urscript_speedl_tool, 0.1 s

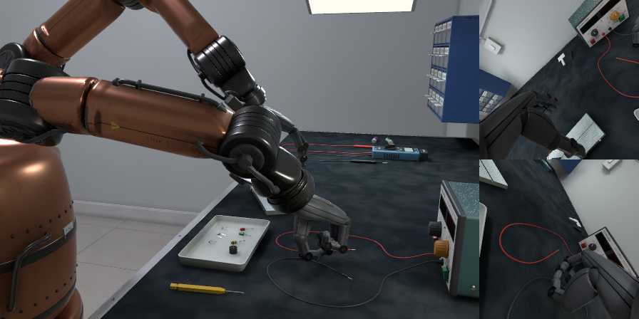R 115 295 587, 3 100 0, 94 -3 35, 0, tips 15 32 90, 18 40 91, 6 36 57, -8 35 51. L 72 208 812, 0 100 0, -99 0 -16, 75, tips 12 4 105, 18 -83 105, 3 -83 106, -11 -84 102. Camera 301, 0 24 97, 100 1 0

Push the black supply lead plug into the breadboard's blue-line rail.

speedl(in_tool([0.000, -0.001, -0.019, 0.00, 0.00, 0.00]), a=5) # right
rq_move(255) # right
set_thumb([0.000, 0.000, 0.000]) # right
set_index([0.000, 0.000, 0.000]) # right
set_middle([0.000, 0.001, -0.010]) # right
set_ring([0.000, 0.000, -0.011]) # right
speedl(in_tool([0.000, 0.000, 0.000, 0.00, 0.00, 0.00]), a=5) # left
rq_move(17) # left
set_thumb([0.000, 0.000, 0.000]) # left
set_index([0.000, 0.000, 0.000]) # left
set_middle([0.000, 0.000, 0.000]) # left
set_ring([0.000, 0.000, 0.000]) # left
